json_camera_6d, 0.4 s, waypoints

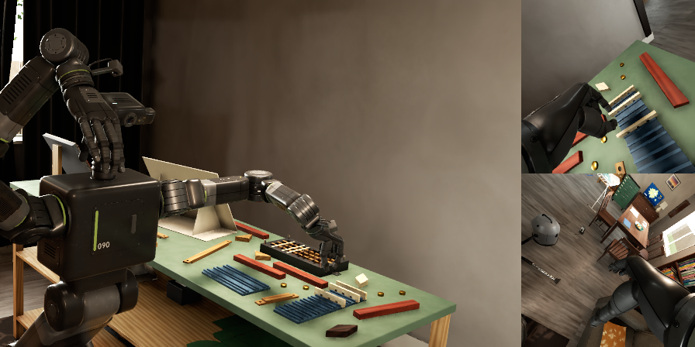R -299 -23 1105, -8 98 19, 73 18 -66, 96, tips 15 -12 123, 21 106 124, 4 106 125, -13 107 122, -28 104 102. L 213 282 1798, -1 97 24, -79 14 -60, 8, tips 15 -31 124, 16 -63 125, 6 -44 75, -9 -40 66, -22 -39 59. Base. Camera 1572, 7 -98 -19
{"right": {"position": [-0.299, -0.023, 1.105], "rotation": [0.678, -0.090, 0.730, 0.731, 0.185, -0.657], "gripper": 0.096, "thumb": [0.015, -0.012, 0.123], "index": [0.021, 0.106, 0.124], "middle": [0.004, 0.106, 0.125], "ring": [-0.013, 0.107, 0.122], "little": [-0.028, 0.104, 0.102]}, "left": {"position": [0.213, 0.282, 1.798], "rotation": [0.614, 0.192, -0.765, -0.789, 0.141, -0.598], "gripper": 0.008, "thumb": [0.015, -0.031, 0.124], "index": [0.016, -0.063, 0.125], "middle": [0.006, -0.044, 0.075], "ring": [-0.009, -0.040, 0.066], "little": [-0.022, -0.039, 0.059]}, "base": [0.000, 0.000, 0.000]}

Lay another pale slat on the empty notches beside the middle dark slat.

{"right": {"position": [-0.299, -0.023, 1.104], "rotation": [0.678, -0.091, 0.730, 0.731, 0.185, -0.656], "gripper": 0.096, "thumb": [0.015, -0.012, 0.123], "index": [0.021, 0.106, 0.124], "middle": [0.004, 0.106, 0.125], "ring": [-0.013, 0.107, 0.122], "little": [-0.028, 0.104, 0.102]}, "left": {"position": [0.215, 0.319, 1.780], "rotation": [0.688, 0.186, -0.702, -0.726, 0.150, -0.672], "gripper": 0.008, "thumb": [0.015, -0.031, 0.125], "index": [0.015, -0.063, 0.125], "middle": [0.006, -0.044, 0.075], "ring": [-0.010, -0.040, 0.066], "little": [-0.021, -0.039, 0.058]}, "base": [0.000, 0.000, 0.000]}
